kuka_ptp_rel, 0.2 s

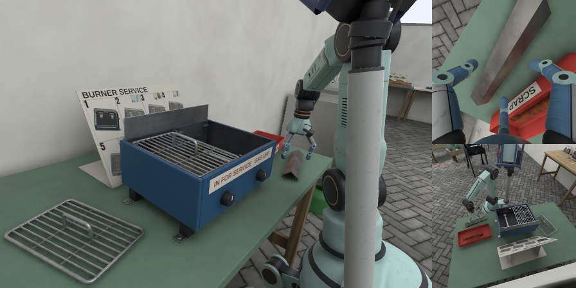R joints 50 -11 127 13 57 -71, 230 -223 816, -1 1 -100, 97 25 -1, 99, tips 0 -58 147, 50 29 146, -50 29 146. Torso joints 19. Base. Camera -52 696 1173, 55 -75 -36, -78 -62 10

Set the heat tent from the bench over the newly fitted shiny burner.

PTP_REL {A1 -0.77, A2 1.03, A3 1.81, A4 0.04, A5 -3.36, A6 0.20}
GRIP(97.3)
SET_thumb({thumb_x 0.0, thumb_y 1.7, thumb_z 0.1})
SET_index({index_x -2.2, index_y -1.2, index_z 0.0})
SET_middle({middle_x 1.3, middle_y -0.8, middle_z 0.2})
